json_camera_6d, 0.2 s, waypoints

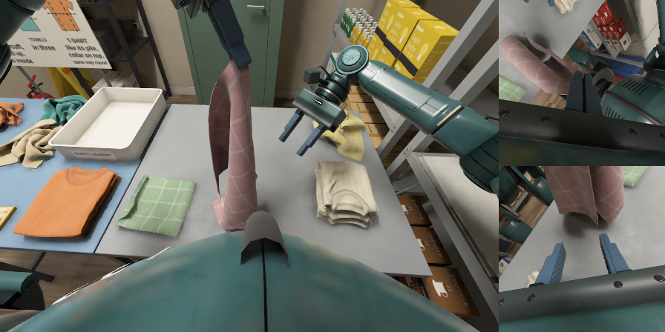R 106 -54 493, -56 78 27, -61 -61 50, 50. L -13 -144 270, 42 80 42, 37 28 -89, 2. Base. Head 3 51. Camera 1350, 0 -63 -78
{"right": {"position": [0.106, -0.054, 0.493], "rotation": [-0.555, -0.110, -0.825, -0.615, -0.614, 0.495], "gripper": 0.050}, "left": {"position": [-0.013, -0.144, 0.270], "rotation": [0.828, -0.533, 0.176, 0.367, 0.277, -0.888], "gripper": 0.002}, "base": [0.000, 0.000, 0.000], "head": [0.052, 0.892]}

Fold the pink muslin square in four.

{"right": {"position": [0.106, -0.054, 0.493], "rotation": [-0.555, -0.110, -0.825, -0.615, -0.614, 0.495], "gripper": 0.050}, "left": {"position": [-0.013, -0.144, 0.270], "rotation": [0.828, -0.532, 0.175, 0.366, 0.278, -0.888], "gripper": 0.000}, "base": [0.000, 0.000, 0.000], "head": [0.052, 0.892]}
